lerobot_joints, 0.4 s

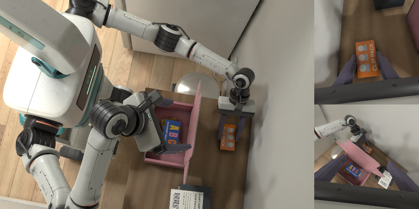R joints 126 36 -66 97 -78 101 34, 446 -111 413, 53 25 -81, 55 -83 10, 120. L joints 73 1 -44 32 -102 78 -64, 655 -26 22, 7 -64 -77, -99 -12 0, 54. Torso joints 235. Base. Camera 432 -291 1262, -6 25 -97, 97 24 1
{"right_j1.pos": 125.7, "right_j2.pos": 36.0, "right_j3.pos": -66.4, "right_j4.pos": 97.0, "right_j5.pos": -78.0, "right_j6.pos": 101.3, "right_j7.pos": 34.0, "right_grip.pos": 94, "left_j1.pos": 72.8, "left_j2.pos": 1.0, "left_j3.pos": -43.9, "left_j4.pos": 32.1, "left_j5.pos": -102.3, "left_j6.pos": 78.1, "left_j7.pos": -64.1, "left_grip.pos": 42, "t1.pos": 234.8, "forward.pos": 0.0, "left.pos": 0.0, "turn_left.pos": 0.0}

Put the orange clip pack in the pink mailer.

{"right_j1.pos": 125.7, "right_j2.pos": 36.0, "right_j3.pos": -66.4, "right_j4.pos": 97.1, "right_j5.pos": -78.0, "right_j6.pos": 101.3, "right_j7.pos": 34.0, "right_grip.pos": 94, "left_j1.pos": 74.4, "left_j2.pos": 1.6, "left_j3.pos": -43.9, "left_j4.pos": 33.8, "left_j5.pos": -101.9, "left_j6.pos": 79.9, "left_j7.pos": -61.9, "left_grip.pos": 39, "t1.pos": 234.9, "forward.pos": 0.1, "left.pos": 0.0, "turn_left.pos": 0.0}
